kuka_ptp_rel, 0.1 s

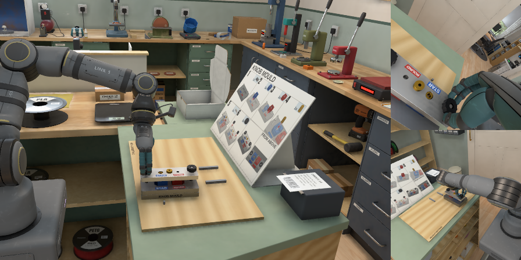R joints 92 -43 94 108 6 77 99, 396 30 938, 0 -1 -100, -19 -98 1, 21, tips 10 22 104, 21 55 105, 6 56 105. Torso joints 474. Base. Camera 305 -785 1398, 24 89 -39, 97 -23 5

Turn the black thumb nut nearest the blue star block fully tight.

PTP_REL {A1 -2.51, A2 1.09, A3 -1.40, A4 1.91, A5 -1.27, A6 -2.88, A7 -2.15}
GRIP(23.7)
SET_thumb({thumb_x -0.2, thumb_y -1.8, thumb_z 0.1})
SET_index({index_x 0.1, index_y 1.0, index_z -0.1})
SET_middle({middle_x 0.1, middle_y 2.3, middle_z 0.1})
